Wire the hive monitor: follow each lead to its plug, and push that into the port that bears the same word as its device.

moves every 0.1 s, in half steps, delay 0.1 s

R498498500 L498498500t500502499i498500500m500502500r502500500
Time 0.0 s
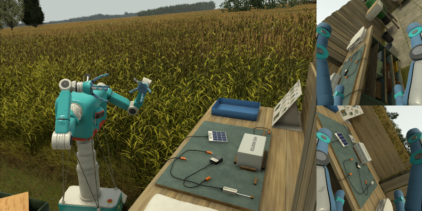C519 R426599609599506513514482403126t500427623i572500623m500572623r428500623e374655561 L465637716485507401401505515126t500573623i573500623m500427623r427500623e442694791

Lt500514492i494500501m500506501r506500501
Lt500524483i478500505m500522505r522500505
Lt500522484i478500505m500522505r522500505
Li477500503m500523503r523500503
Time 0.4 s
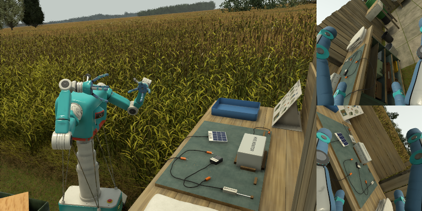C519 R426599609599506513514482403126t500427623i572500623m500572623r428500623e374655561 L465637716485507401401505515126t500593610i557500627m500443627r443500627e442694791

Li477500501m500523501r523500501
Li478500499m500522499r522500499
Li478500497m500522497r522500497
Li481500496m500522496r519500496
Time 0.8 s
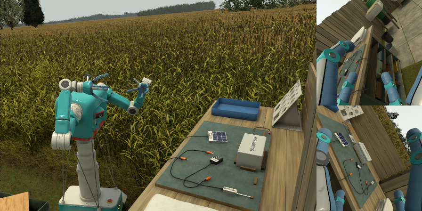C519 R426599609599506513514482403126t500427623i572500623m500572623r428500623e374655561 L465637716485507401401505515119t500598606i535500628m500465628r465500628e442694791

Li486500496m500521494r514500496
Lm500520492
Lm500519491
Lm500518489
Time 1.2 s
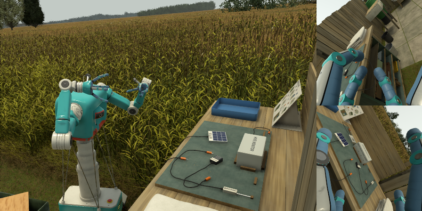C519 R426599609599506513514482403126t500427623i572500623m500572623r428500623e374655561 L465637716485507401401505515093t500598606i519500623m500492619r481500623e442694791

Lm500517488
Lm500516487
Lm500514486
L498494502m500511486
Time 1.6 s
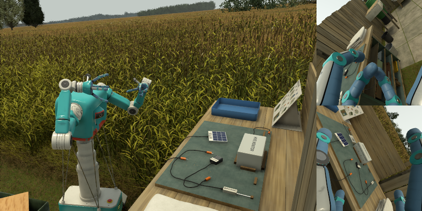C519 R426599609599506513514482403126t500427623i572500623m500572623r428500623e374655561 L465637716485507401401505515074t500598606i518500623m500511605r482500623e442694791

Lm500507489
Lm500504491
Lm500502492
Lm500501493
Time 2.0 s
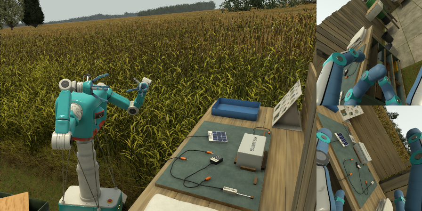C519 R426599609599506513514482403126t500427623i572500623m500572623r428500623e374655561 L465637716485507401401505515067t500598606i518500623m500518594r482500623e442694792

R498496502 L498496500m500500493
R498488502e500492500 L498488500m500500493e498486512
R496474499e500478500 L496474499m500500493e499466524
R496458499e498466502 L496460501m500499493e498452526
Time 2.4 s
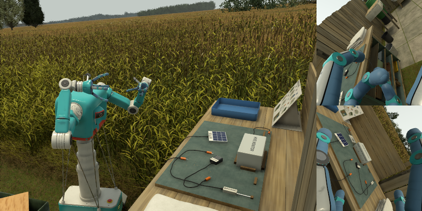C519 R426597609599506513514482403126t500427623i572500623m500572623r428500623e374654561 L465635716485507401401505515066t500598606i518500623m500518585r482500623e442693792

R496448501e494454501 L498450502e499444522
R498446502e494450501 L498446500e499440518
R498452500e496456501 L498450500e498446514
R500456500e496462501 L500456500e496450512
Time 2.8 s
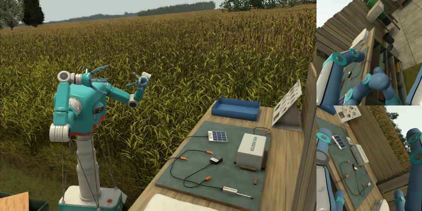C519 R426587609599506513514482403126t500427623i572500623m500572623r428500623e373644561 L465624716485507401401505515067t500598606i518500623m500517579r482500623e442681797

R500458500e498464502 L500458500e495454509
R498458500e498462502 L498458500e495454507
R498456500e498462502 L498456500e497454510
R500458500e498462500 L500458500e497454510
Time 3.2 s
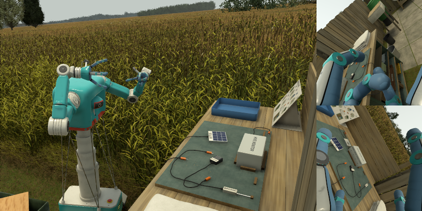C519 R426577609599506513514482403126t500427623i572500623m500572623r428500623e372633561 L465614716485507401401505515067t500598606i518500623m500517579r482500623e442667800

R500458502e498464500 L500460500e497456510
R500462502e498466500 L500462500e495458509
R498470500e500476502 L498472502e490464511
L498486502e492478511
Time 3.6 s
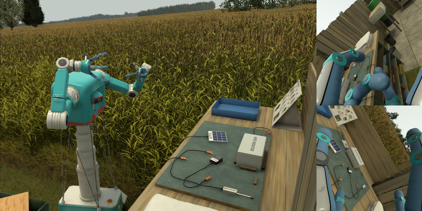C519 R426570609599506513514482403126t500427623i572500623m500572623r428500623e372627561 L465607716485507401401505515067t500598606i518500623m500517579r482500623e441660801

R500496500
hold
hold
hold
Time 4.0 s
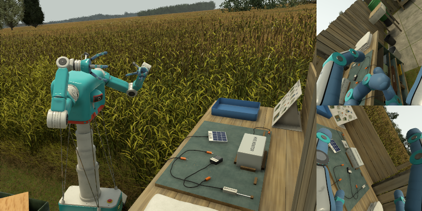C519 R426569609599506513514482403126t500427623i572500623m500572623r428500623e372626562 L465607716485507401401505515067t500598606i518500623m500517579r482500623e440657803

hold
B500500496
B500500489
B500500486
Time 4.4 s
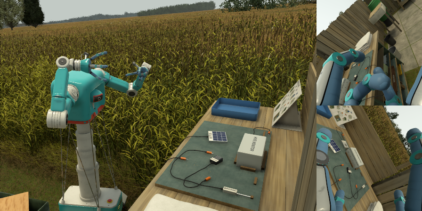C519 R426569609599507512513482403126t500427623i572500623m500572623r428500623e371625562 L466607715485507401401505516067t500598606i518500623m500517579r482500623e441657802

L496496499
B500499495
B500499496
B500498495
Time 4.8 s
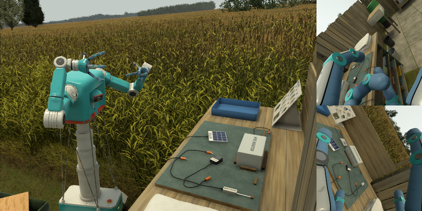C519 R424569608599506511512482402126t500427623i572500623m500572623r428500623e368625562 L466607713483507402402505518067t500598606i518500623m500517579r482500623e442657801

B500498494
B500498493
B500498491
B500498490
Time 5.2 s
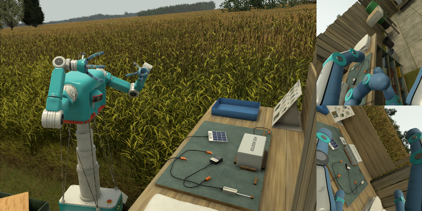C519 R422569607599506509510482402126t500427623i572500623m500572623r428500623e366625562 L466607712481507402402505519067t500598606i518500623m500517579r482500623e444657800

B500497489
B500497487
B500496485
B500496485
